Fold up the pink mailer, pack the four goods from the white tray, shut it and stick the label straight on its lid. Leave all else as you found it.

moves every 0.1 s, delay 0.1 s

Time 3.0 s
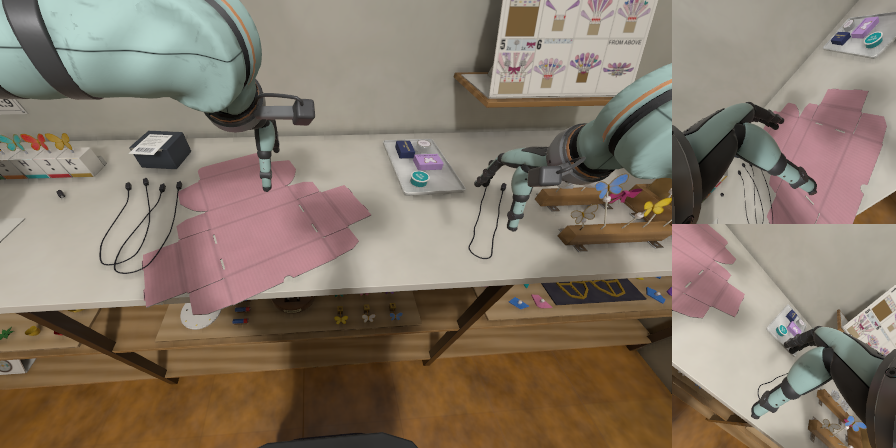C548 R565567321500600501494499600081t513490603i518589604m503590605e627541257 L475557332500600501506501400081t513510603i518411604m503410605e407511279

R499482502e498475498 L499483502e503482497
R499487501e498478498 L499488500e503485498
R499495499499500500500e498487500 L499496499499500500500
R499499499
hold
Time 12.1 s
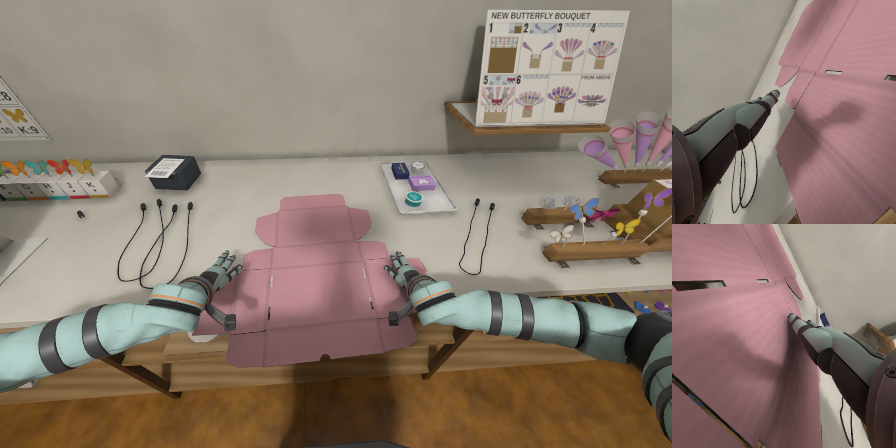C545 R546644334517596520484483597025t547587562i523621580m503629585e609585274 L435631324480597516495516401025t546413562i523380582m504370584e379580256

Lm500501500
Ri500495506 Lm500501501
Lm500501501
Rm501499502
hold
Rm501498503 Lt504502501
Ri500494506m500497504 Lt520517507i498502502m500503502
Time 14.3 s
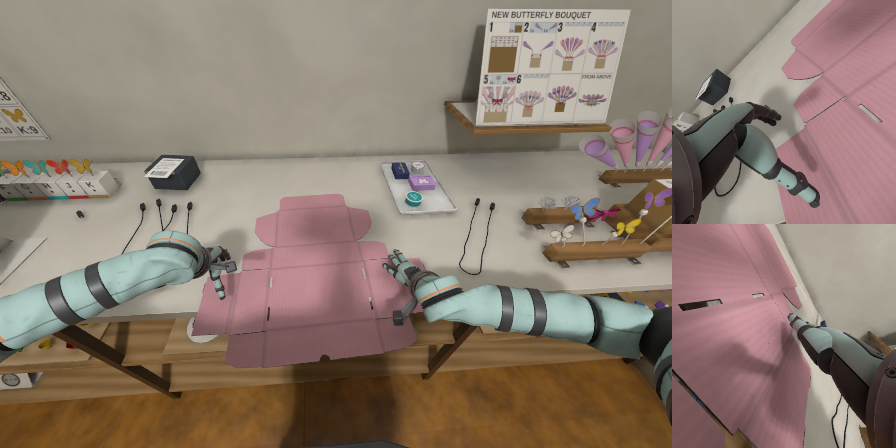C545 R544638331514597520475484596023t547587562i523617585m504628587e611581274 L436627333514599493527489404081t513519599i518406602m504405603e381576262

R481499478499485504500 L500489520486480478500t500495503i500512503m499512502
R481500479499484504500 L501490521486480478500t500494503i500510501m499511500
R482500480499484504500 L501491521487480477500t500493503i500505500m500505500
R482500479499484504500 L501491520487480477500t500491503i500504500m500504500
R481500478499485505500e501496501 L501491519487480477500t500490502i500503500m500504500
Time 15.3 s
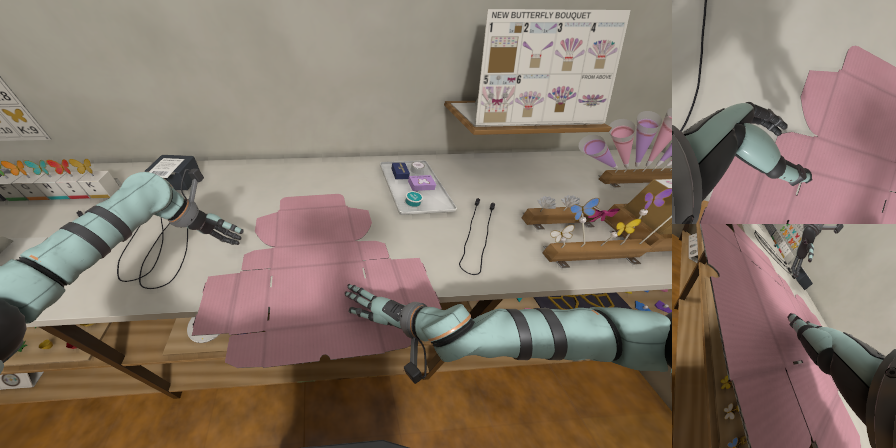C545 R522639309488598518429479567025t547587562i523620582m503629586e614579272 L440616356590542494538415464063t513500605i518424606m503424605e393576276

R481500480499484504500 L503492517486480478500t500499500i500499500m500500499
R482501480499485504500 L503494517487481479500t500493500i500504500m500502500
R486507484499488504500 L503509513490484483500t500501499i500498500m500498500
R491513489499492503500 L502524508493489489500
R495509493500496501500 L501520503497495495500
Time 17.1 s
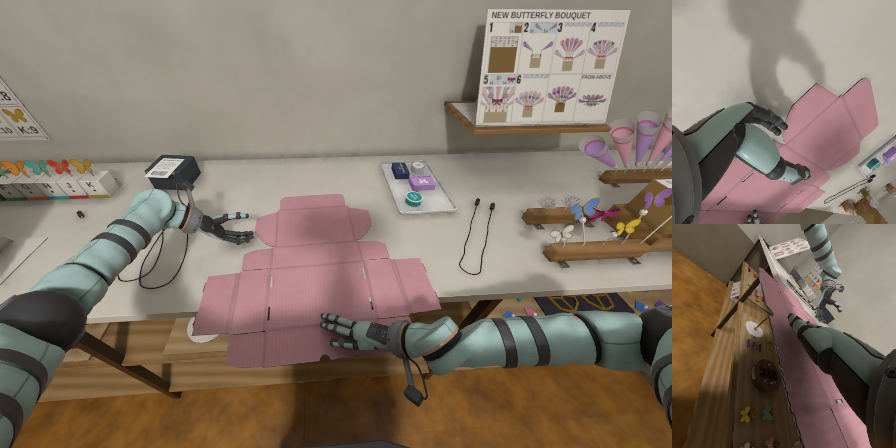C545 R512643298477597512415474545025t547587562i523620582m503629586e611582274 L442621367597506522507400496060t513497604i518425606m503424605e404581281

R499509500499500500500
R500508500m500499502
R500506500
L502499499
L512499500
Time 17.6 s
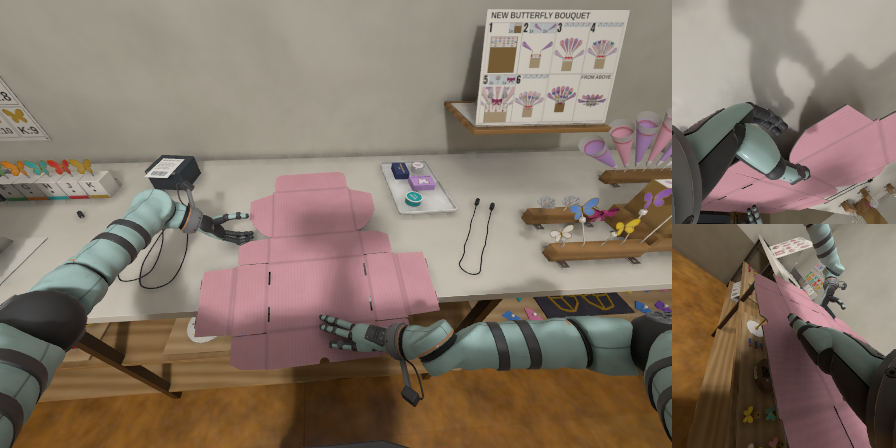C545 R511648299476596512415473545026t547587562i523621581m504632582e609585274 L442621367597506522507400496060t513497604i518425606m503424605e404581282

L524498502
Rm500497503 L529498502
R500498499 L530498502
R499493499500502499500 L529498502
R497488499500505499500m499495505 L527498502
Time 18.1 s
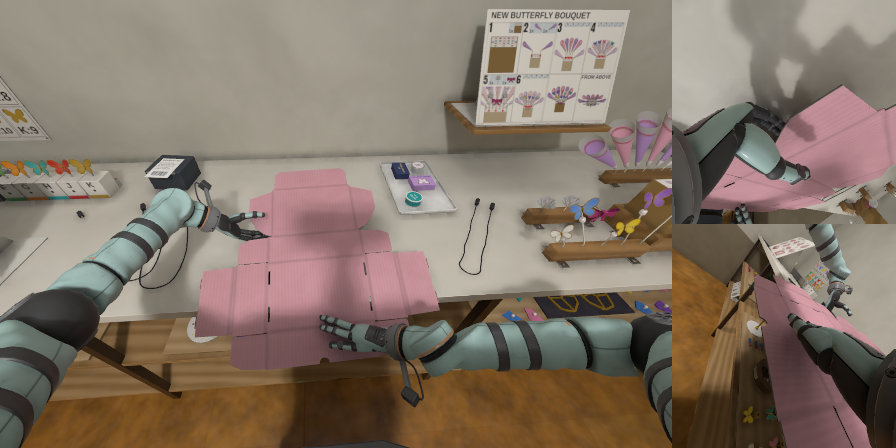C545 R511647299476596512415473545026t547587562i523621581m504631583e609585274 L454621368597506522507400496060t513497604i518425606m503424605e408583283

R496483504500506499500e497495506 L516498501
R496481511500505500500m499498502e496490511 L506498499
R494485524500505500500m500501499
R493492535500505500500
R493498537500504500500 Li500499499
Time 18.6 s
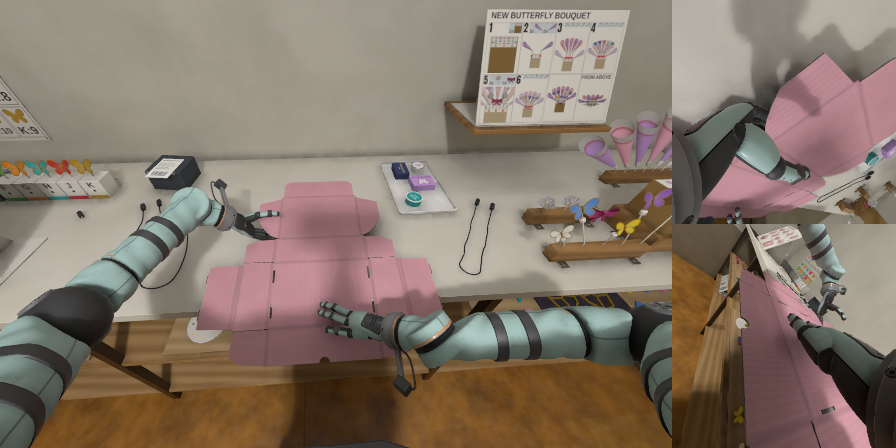C545 R509641303478596514419474552024t547587562i523621581m503627587e608582277 L462621369597506522507400496060t513497604i518425606m503424605e411583284

R495504532m500501499
R497510521
R499513510500501500500
R500515503 Li500500501
R500515500m499499502 Li500501501m500502500
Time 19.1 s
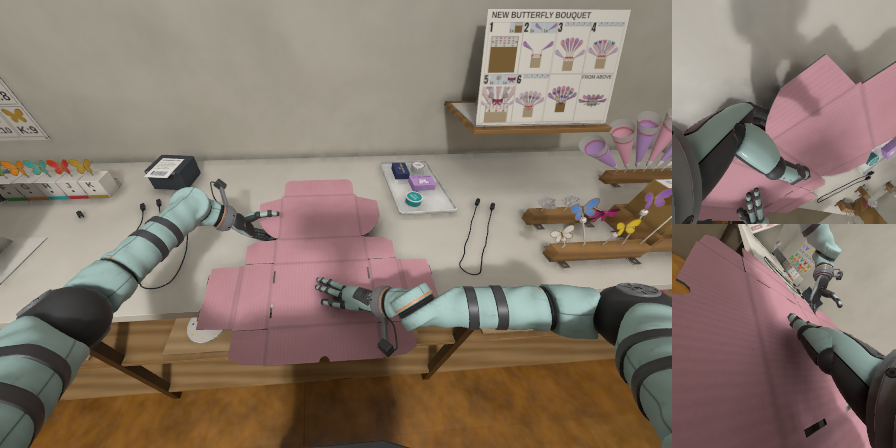C545 R507644319478596514421474556026t547587562i523621581m505631582e602582282 L462621369597506522507400496061t513497604i518424605m503423605e411583284

R500512499
Lm500504500
Rm498494508 Li500502500
Rm498493509 Lm499505500
Ri499494507m498492510
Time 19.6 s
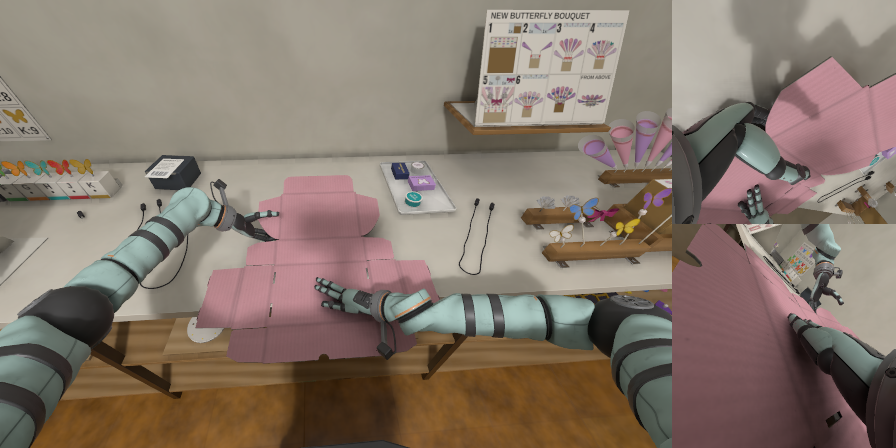C545 R506647320476596516422471556030t547587562i523625575m505635577e602586280 L461621369597506522507400496061t513497604i518424605m504422605e411583284

R500505499i499494508m498491511 Lm499505500
R500506499i499492509m497491512 Lm499506500
R501507499i499491510m497490513
hold
Ri499490511m498486516 Lm500507499
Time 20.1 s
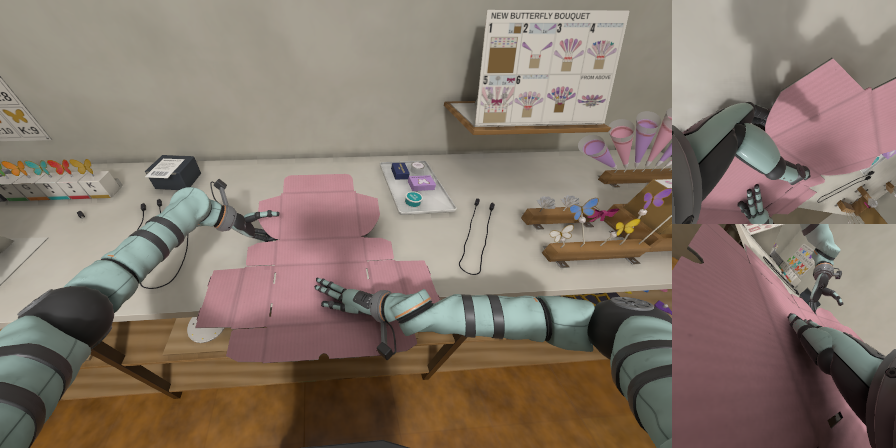C545 R506647320475595517422470555029t547587562i523624576m504634579e602586280 L461621369597506522507400496061t513497604i518425605m503422605e411583284

Rm498485516
Ri499490511
Ri499490511m498485515
Ri500490511m497484515 Lm500507500
Ri500490511m497484516
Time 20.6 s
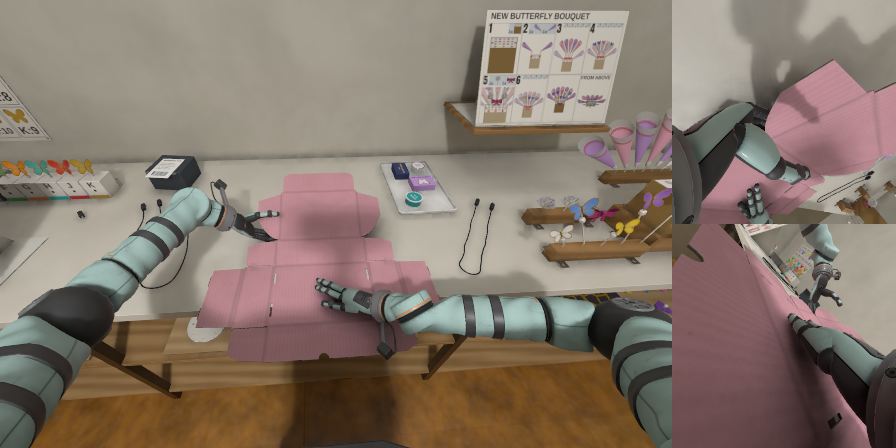C545 R506647320475595517422469555028t547587562i522623578m504632581e602587280 L462621369597506522507400496060t513497604i518425605m503423605e411583284

Rm498484515 L501497499501500500500t500496500m500503500
Ri500490511 L506493496510504501500t500494500m500501500
Ri500489512m498484516 L511489492519508503500t500494500m500501500
Rm498484515 L511486488523508504500t500498500i500501500m500501500
R502508498i500490511 L508485483524507504500t500492500i500507500m500504500
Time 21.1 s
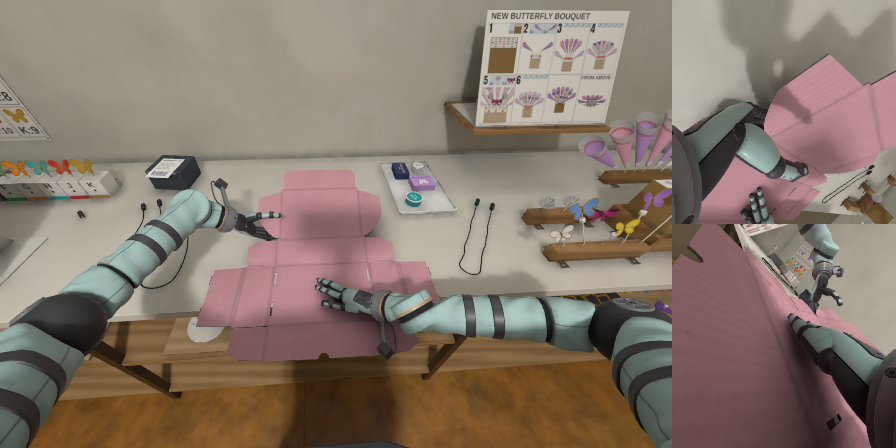C545 R506647320474595517423469555027t547587562i522622579m503631582e602587280 L464619367598505518509402481056t513492604i518424605m504422605e408585282

Rm498483516 L506485480525506504500t501480498i499516500m500509500
R501508498i500489511 L505486478526505503500t502469493i499523498m500513499
L503490479525506502500t502473492i499521497m500511498
R502508498m499483516 L502493480525508502500t499515502i500497500m500503500
Ri501490510m499482516 L501495481525509502500i501490501
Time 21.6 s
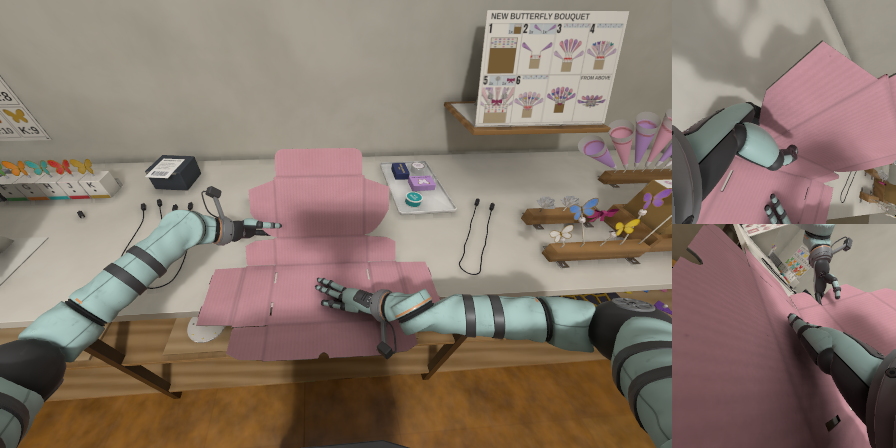C545 R506646320474595518423469555026t547587562i522621581m503630584e602587280 L466612357599506510511423438015t514465599i517441605m504433604e397593269

Ri501490509m499482517 L501497481524509502500i501489501
Rm499481517 L501499480524508502500i500494500
Ri501489509 L501500480524508502500m499503500
R502508498i501489510 L501502479524508503500i500500499m499504500
Ri501488510 L501504479524508503500i500503500m498505500
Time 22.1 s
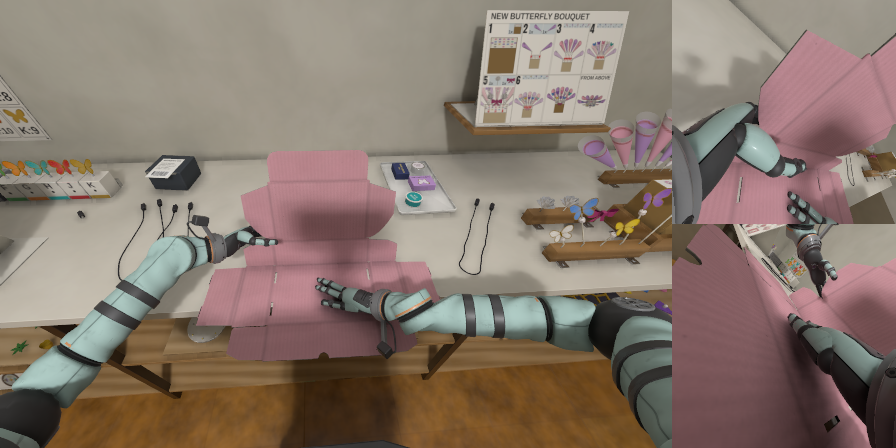C545 R506646320474595518423469555026t547587562i522621581m503630584e602586280 L466611347600509498501460408047t513489605i518429605m504429605e398604257

Ri501488511m499480517 L501506479525508504500m499506500
L501507479525507505500i500503500m499507499
L501508479524507505500i500502500m499507499
R502508498i501488511 L501510480524507505500
Rm500480517 L501513481523507507500m500506499
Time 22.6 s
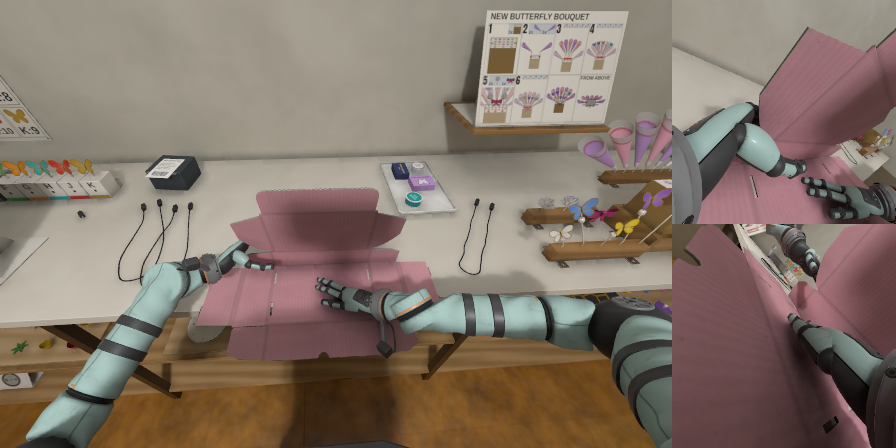C545 R506646321474595518423469555025t547587562i522620582m503629585e602586281 L466614336598520491490506401045t513489605i518432605m503431606e404615246

L500515481522507509500
Ri501489510 L500517481520507510500
R502508497 L501517482516506509500
R502508497497500495500i500490510 L501511488509504505500
hold
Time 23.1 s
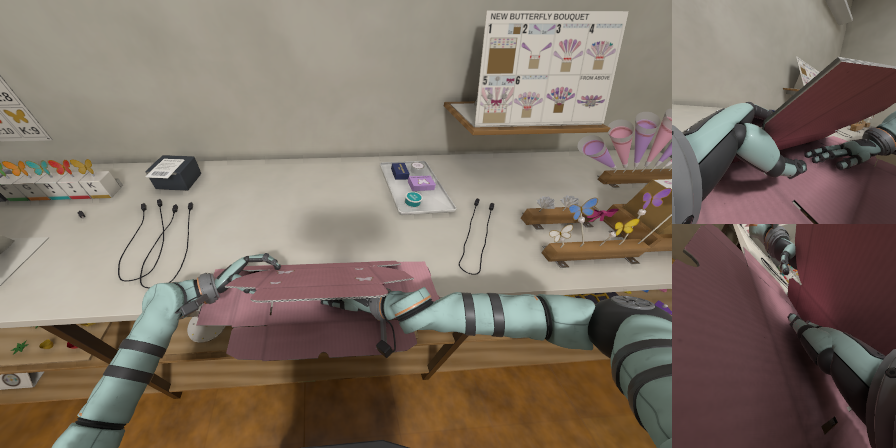C545 R506646321475595517423469556024t547587562i523619582m504629586e602586281 L465623326592538492475541412044t513489605i518433605m504433605e410620239

Ri501491509 L501502498
Ri501491508 Lm499508499
hold
L501500501497500500500m499509499
Ri501492508 L501491510488497495500
L502482520477493490500m500509499
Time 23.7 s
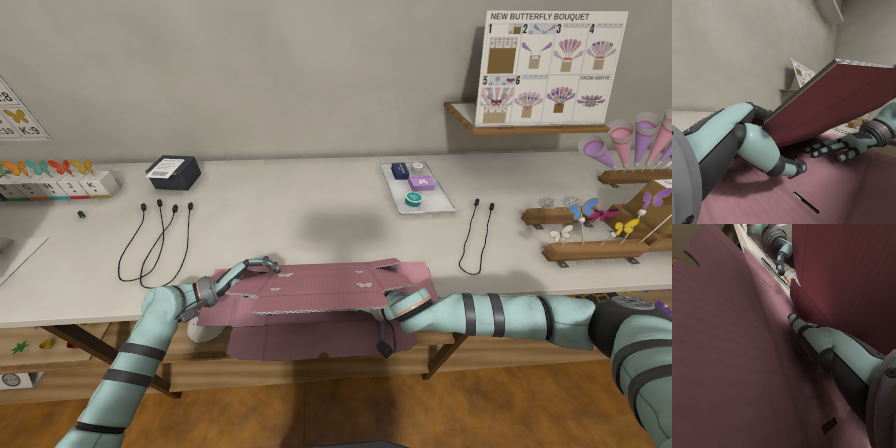C545 R506646321475595518423469555024t547587562i522619583m503629586e602586281 L465623326592539492474543414045t513489605i518433605m503431605e410620238

Ri501492507 L501481524472492489500
Ri501492507 L500483524471492490500m500502499
L499486523470492492500
Ri501493507 L496488523469492493500m500499500
L488491523469491494500m500498500
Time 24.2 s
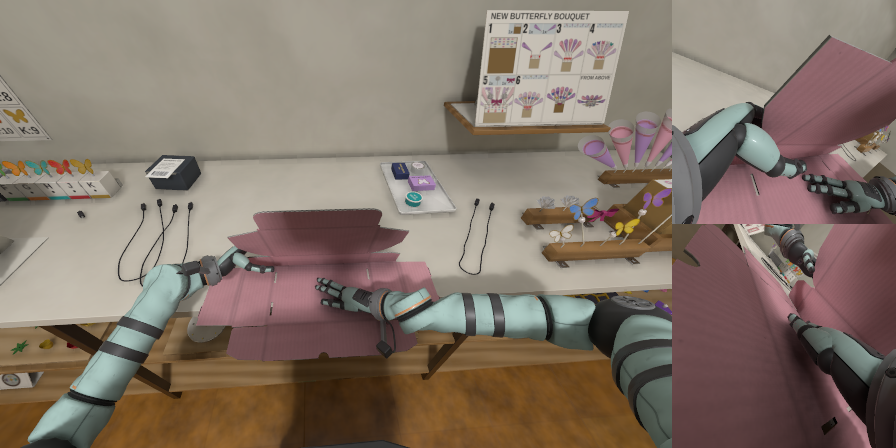C545 R506646320475595518423469555024t547587562i522619582m504629586e602586281 L466614337598518490490499400042t513489605i518433605m503438604e403613247

Rm500481516 L478493522471491495500m500498501
Ri501493507 L467495515479493497500m501498501
L458497507487496499500m501498501
L454498502493498500500m500498500
Ri501494506 L456498500497499500500m500498500
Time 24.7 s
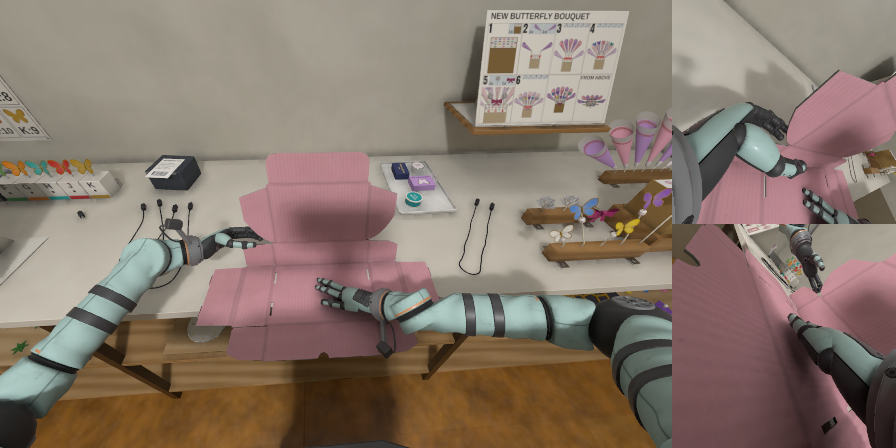C545 R506646320475595518423469555025t547587562i522620582m504629586e602586281 L454611346600508497501458409043t513489605i518433605m503435605e392601254

L472499499499499500500
L489499500
hold
hold
Rm500481516
